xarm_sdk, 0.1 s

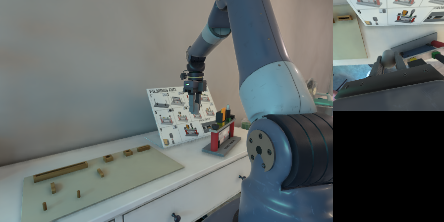R 513 -230 1105, 0 1 -100, 22 -98 -1, 35. Base. Camera -45 331 1263, 79 -58 -21, -59 -80 -1
arm.set_servo_cartesian([513.2, -230.4, 1104.9, -179.6, -0.2, 12.7])
arm.set_gripper_position(269)
base.move(0.0, 0.0, 0.0)

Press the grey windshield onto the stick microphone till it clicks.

arm.set_servo_cartesian([501.7, -283.7, 1118.2, -180.0, -0.2, 13.6])
arm.set_gripper_position(190)
